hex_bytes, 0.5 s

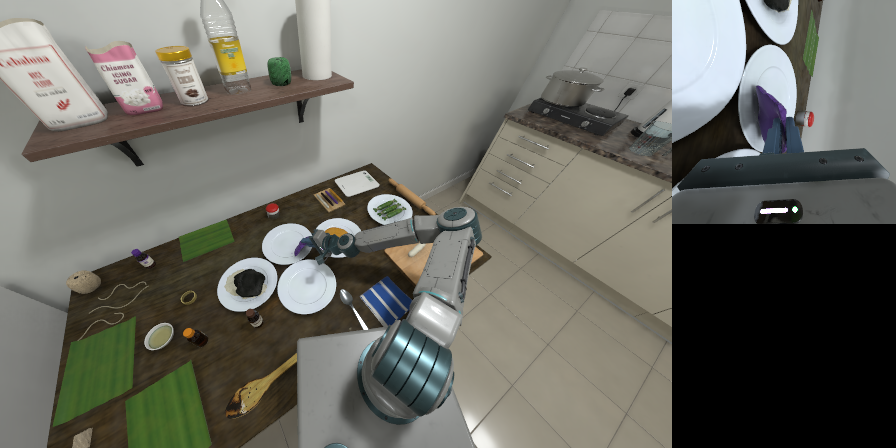R -130 756 562, -79 45 41, -41 -89 19, 6. Base. Camera 840, 0 75 66, 100 0 0

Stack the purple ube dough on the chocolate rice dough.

835C2F72B80B8177FBEFD800800800
